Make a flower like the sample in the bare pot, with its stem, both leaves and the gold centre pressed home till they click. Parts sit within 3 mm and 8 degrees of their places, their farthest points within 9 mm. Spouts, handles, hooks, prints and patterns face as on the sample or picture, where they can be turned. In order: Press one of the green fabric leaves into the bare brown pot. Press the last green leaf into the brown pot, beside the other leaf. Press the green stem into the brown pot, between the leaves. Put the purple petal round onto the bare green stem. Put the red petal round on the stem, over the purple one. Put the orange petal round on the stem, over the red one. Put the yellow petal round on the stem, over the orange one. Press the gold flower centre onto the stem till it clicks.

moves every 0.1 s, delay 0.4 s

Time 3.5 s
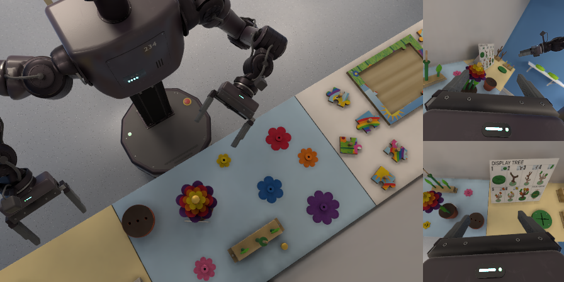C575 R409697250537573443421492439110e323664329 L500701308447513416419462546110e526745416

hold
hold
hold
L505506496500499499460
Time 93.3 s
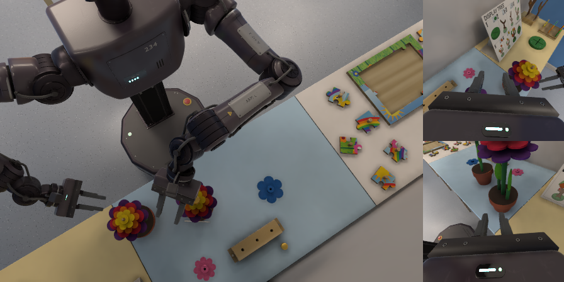C575 R412757267581557488485500401024e332651311 L471717254475566429406500533041e544695346

L555509490504487499500
L553516491503487500500
L550521492503488500500
L548527492503489500500
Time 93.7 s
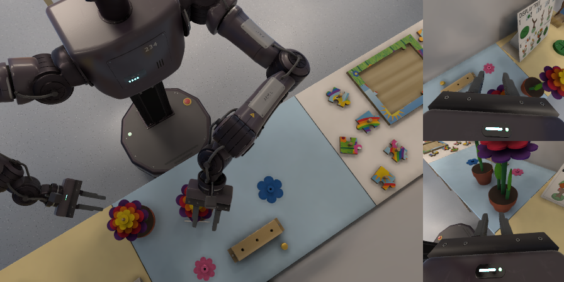C575 R411757267581557488485500401024e332651311 L496719248489570430401500515041e549692351

L545531492502489500500
L542535493501490500500
L540537494500491500500
L538538494500492500500
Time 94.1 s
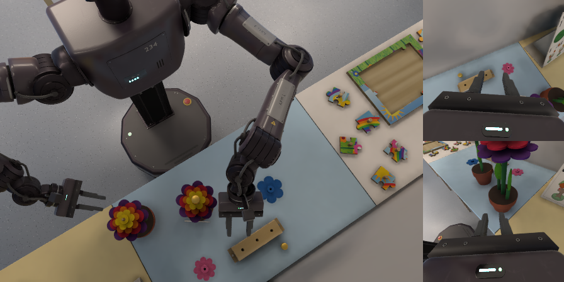C575 R411757267581557488485500401024e332651311 L519727244502574433400500496041e551692354

L536540494501493500500
L534541494501493500500
L533542493500493500500
L531541493500494500500
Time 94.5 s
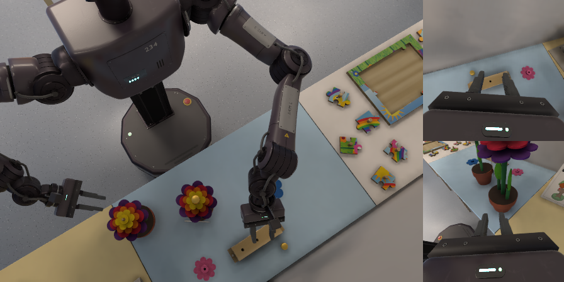C575 R411758267581557488485500401024e332651311 L537743240512575435402500482041e552697357

L526539493500495500500
L519532494500496500500
L511522496
L505512498
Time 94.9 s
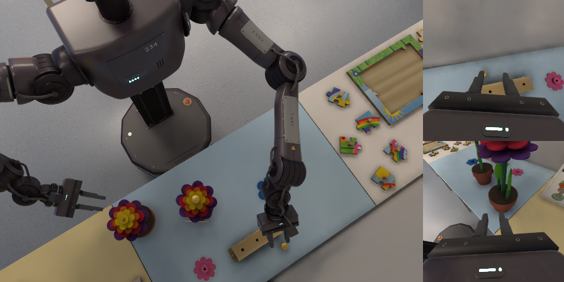C575 R411758267581558488485500401024e332651311 L552762237518577438404500472041e550702356

L501505500
L500501501
hold
hold
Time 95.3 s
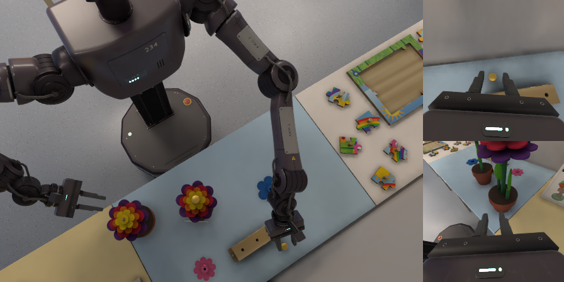C575 R411758267581558488485500401024e332651311 L560774234521577440406500467041e545706352

hold
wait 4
L499499501
hold
hold
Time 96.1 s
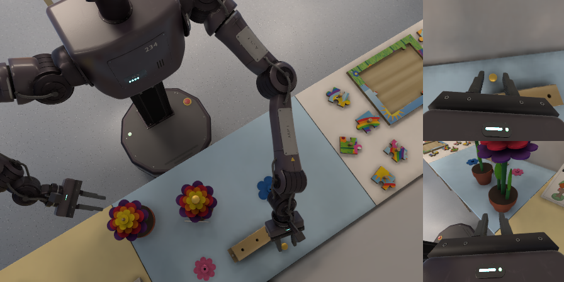C575 R411758267581557488485500401024e332651311 L560775234521577439405500467041e544707351

hold
L501505500
L502511499
L501515498
L501515497
L501511498
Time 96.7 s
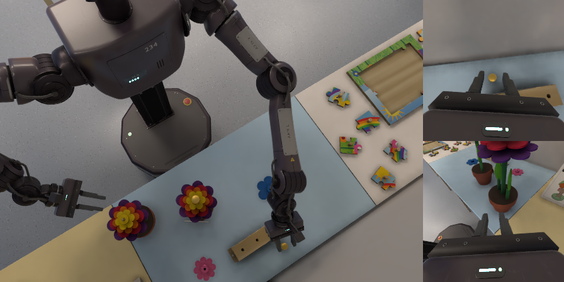C575 R411758267581557488485500401024e332651311 L560775233521577439405500467041e544707351

L501506499
hold
hold
hold
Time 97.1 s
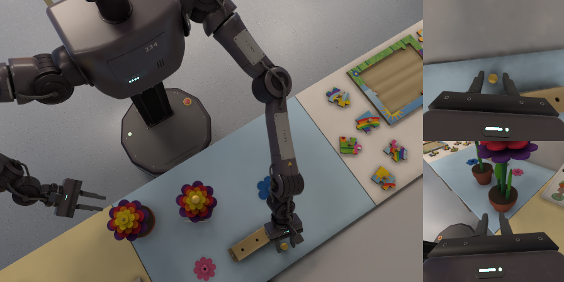C575 R411758267581558488485500401024e332651311 L560781232521577439405500467041e540708348

L500499502500499500460
hold
hold
hold
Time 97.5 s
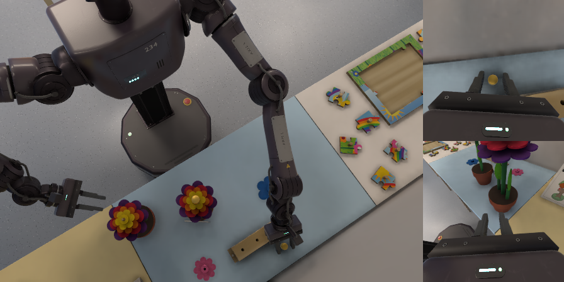C575 R411758267581557488485500401024e332651311 L561783231521577439405500467041e538709346

hold
hold
hold
hold
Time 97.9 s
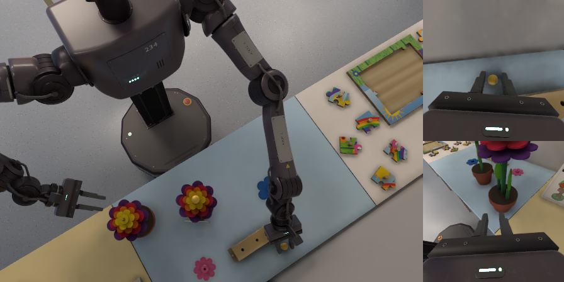C575 R411758267581557488485500401024e332651311 L561783231521577440406500467028e538709346

L500496502
L500490502
L499485502
L495485501499501500500
L487483501500502500500
L478477500500503500500
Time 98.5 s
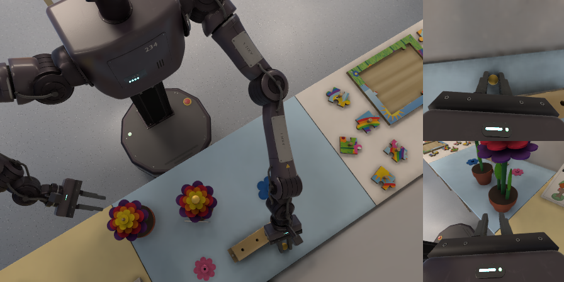C575 R411758267581557488485500401024e332651311 L561783231521577440406500467022e538709346

L468470499500504500500
L462466499501505500500
L460462499501505500500
L459463499501505501500
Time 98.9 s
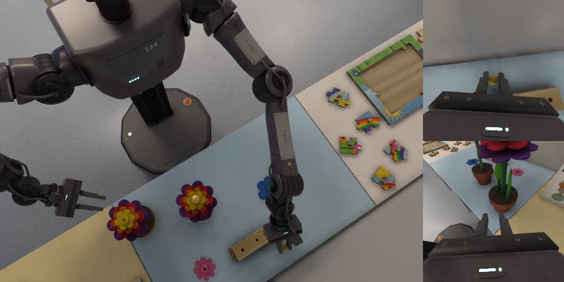C575 R412757267581557488485500401024e332651311 L558777231521577439405500468022e541707348

L459463499500506501500
L458464499500506500500
L457464500501506500500
L457465501501507500500
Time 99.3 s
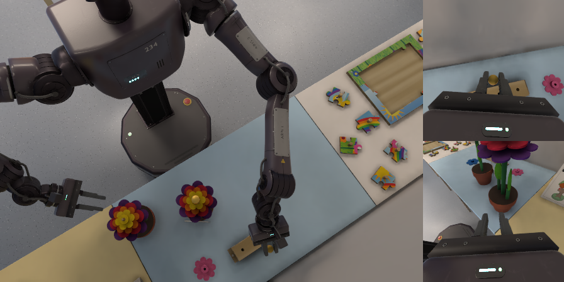C575 R411758267581557488485500401024e332651311 L542762230517577438403501474022e543703348

L456466502501508500500
L455467504500508500500
L453470506500510501500
L452472508501512501500e486491488
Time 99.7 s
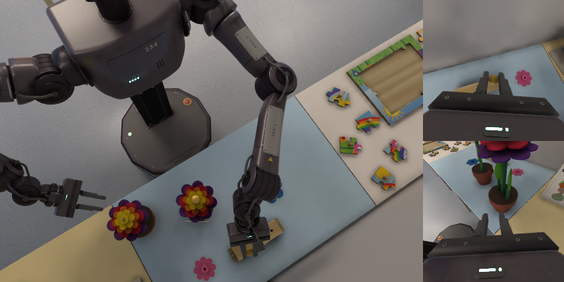C575 R411758267581557488485500401024e332651311 L524747229511577438401500483022e541698344

L451476512501514500500e486493489
L450481516500516500500e489495492
L449484519500517500500e490496493
L449485520500516500500e488496492
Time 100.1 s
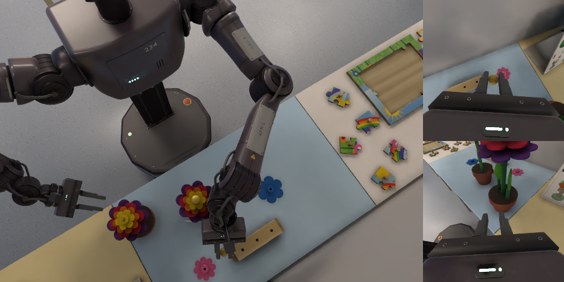C575 R411758267581557488485500401024e332651311 L504733230503578437400500496022e536692339

L448485520500515501500e489490492
L448485520499515501500e490485493
L449485520499514500500e490480492
L449486521499513500500e486484491
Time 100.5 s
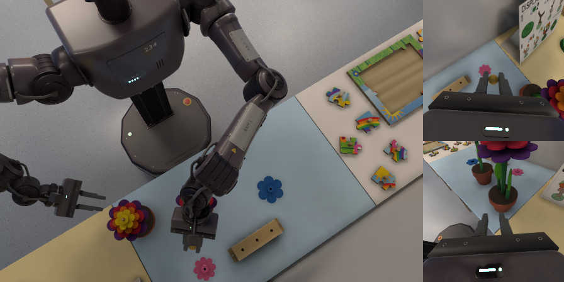C575 R411758267581557488485500401024e332651311 L482724236488578439402500519022e532690336

L452488520499512501500e484490490
L455490518499511501500e483495491
Re497503500 L465496515500509501500
L478502510500506501500
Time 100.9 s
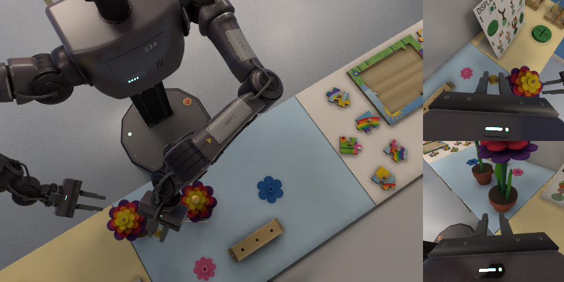C575 R411757267581557488485500401024e332651311 L462719243476578442408500538022e528684333

L489505506
L496502503
L499500502
hold
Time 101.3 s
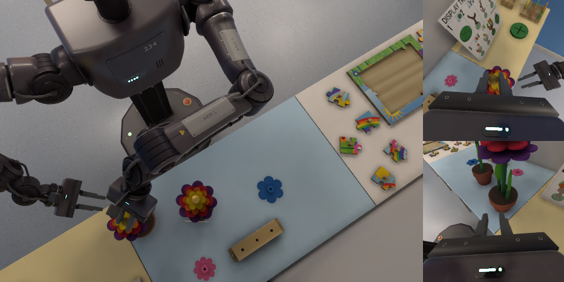C575 R411757267581557488485500401024e332651311 L441714250466577446416501554022e521681329

L500499502
hold
hold
hold
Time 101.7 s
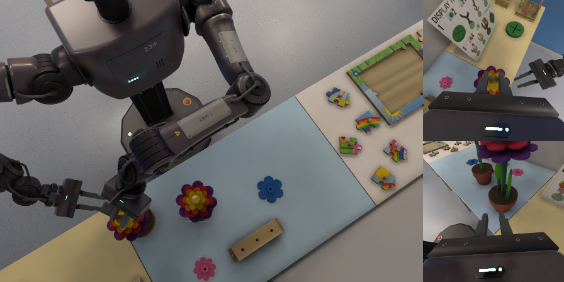C575 R412757267581557488485500401024e332652312 L436716252464577447418500557022e520682329

hold
L501503502
L501507502
L500509501
L500509501
L500508502
L501507502
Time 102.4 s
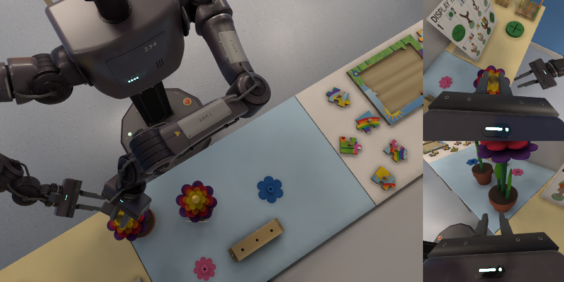C575 R411758267581557488485500401024e332652312 L436717252464577447418500557022e520683329

L501507502
L501509502
L501510501
L500509501501501499500
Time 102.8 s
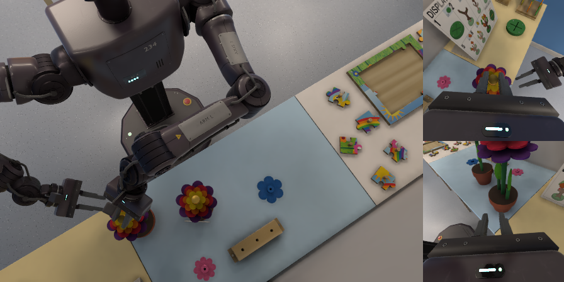C575 R411758267581557488485500401024e332652312 L436721252464577447417500556022e520685329

hold
hold
L501506502
L501503502
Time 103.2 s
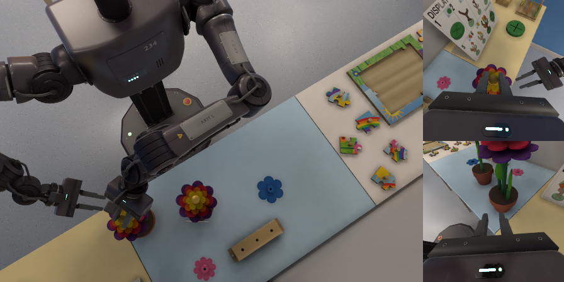C575 R411757267581557488485500401024e332652312 L436721252463576446417500556022e521686329

L500501501
L500498502
hold
hold
hold
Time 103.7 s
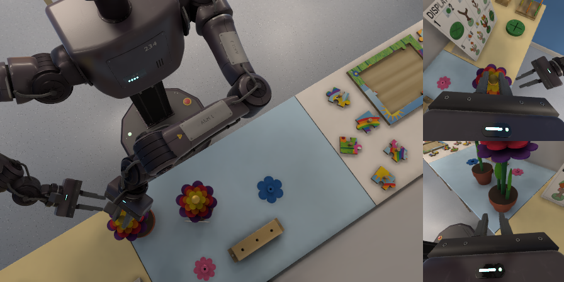C575 R411758267581557488485500401024e332652312 L436721252463576447418500557022e521686329

hold
L501498502500500500513
hold
hold
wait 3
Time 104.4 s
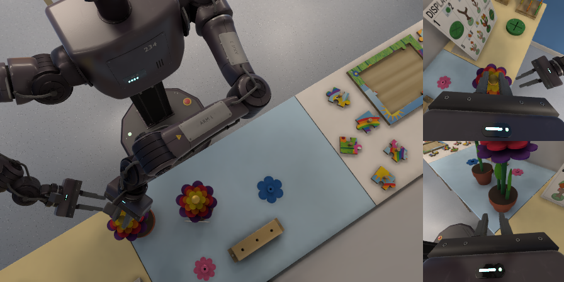C575 R411757267581557488485500401024e332652312 L436721252464577447418500557022e521685329

L501499502
L505494504
L511488507500500500525
L520480510
Re500502499 L528475511e522479511
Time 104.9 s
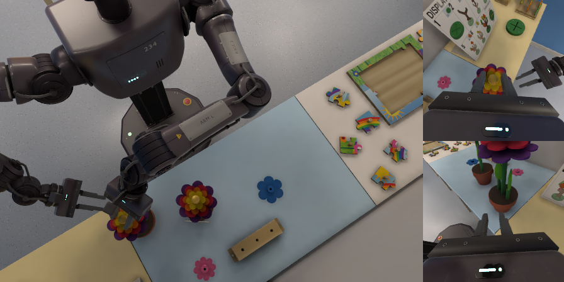C575 R411757267581557488485500401024e332652312 L436721252463577447418500557035e521685329

L532474509e525469515
L531475507e523474516
L524481506
L515487504500500500500
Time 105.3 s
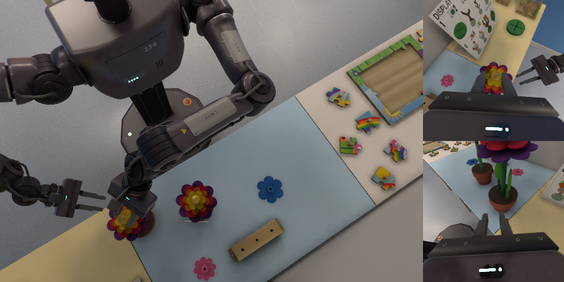C575 R411758267581557488485500401024e332652312 L439717254464577447418500557035e524683331

L507494502
hold
hold
hold
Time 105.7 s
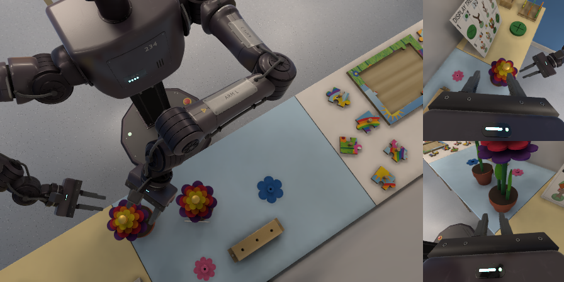C575 R412757267581557488485500401024e332652312 L454706257463577447418500557060e534673337

L501499502
hold
hold
L501500502
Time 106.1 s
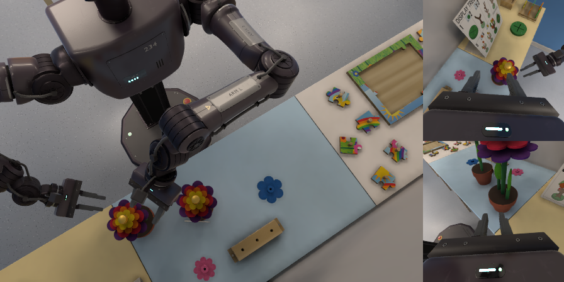C575 R411758267581557488485500401024e332652312 L455704257463577447418500557060e535672338

hold
hold
hold
hold
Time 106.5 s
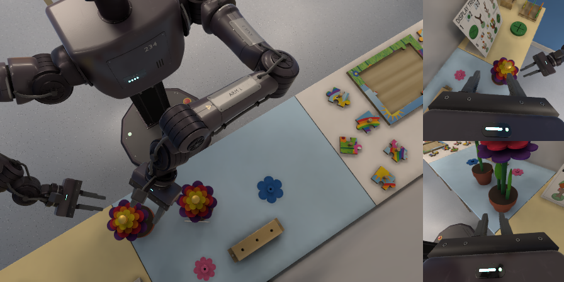C575 R411757267581557488485500401024e332652312 L455704257463577447418500557060e535672338

hold
hold
hold
hold
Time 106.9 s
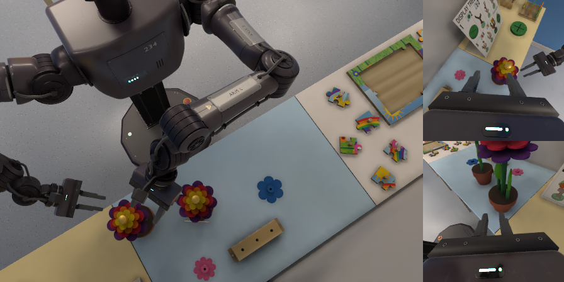C575 R411758267581557488485500401024e332652312 L456704257464577447418500557060e535672338

done
